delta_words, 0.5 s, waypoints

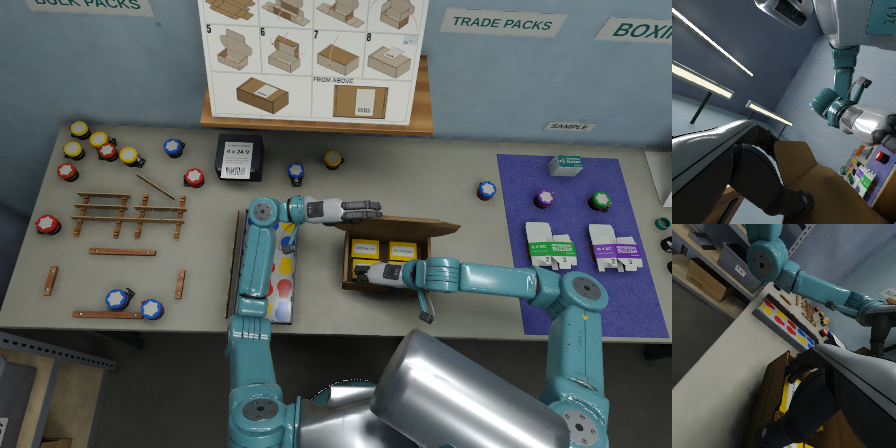R 155 1030 290, 1 100 8, -95 -2 31, 75, tips 15 2 124, 21 92 125, 4 92 126. L 110 882 408, 88 44 17, -47 86 21, 64, tips 21 -9 125, 20 -89 125, 4 -88 125. Base. Camera 1095, 5 92 40, 100 -5 0

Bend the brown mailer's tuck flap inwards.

R right 0 ccw 1 close 1t500500500i501500499m500500500 L left 5 down 14 near 7 tipaway 14 cw 1 tipleft 18 open 4t486506499i502504500m500500500 B500500500
